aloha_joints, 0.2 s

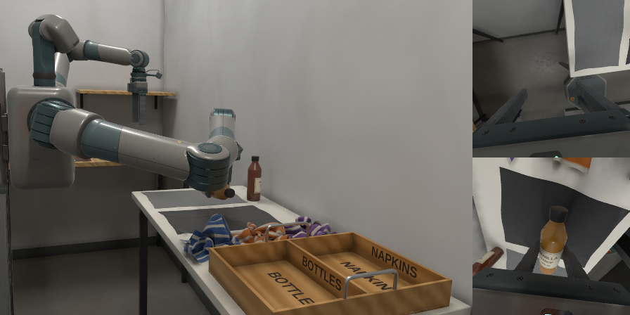R joints 75 43 -67 114 -93 86 -29, 571 -136 95, 9 32 -94, -99 -10 -13, 54. L joints -6 124 17 119 124 -82 33, 423 429 280, 0 0 -100, 0 -100 0, 128. Torso joints 609. Base. Camera 32 -1506 445, 40 90 -16, 92 -40 4
[-0.100, 2.159, 0.302, 2.071, 2.168, -1.437, 0.581, 1.00, 1.314, 0.749, -1.177, 1.991, -1.620, 1.504, -0.501, 0.43, 0.609, 0.000, 0.000, 0.000]

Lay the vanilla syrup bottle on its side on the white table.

[-0.099, 2.159, 0.301, 2.072, 2.168, -1.437, 0.582, 1.00, 1.263, 0.769, -1.155, 2.009, -1.578, 1.454, -0.411, 0.39, 0.609, 0.000, 0.000, 0.001]
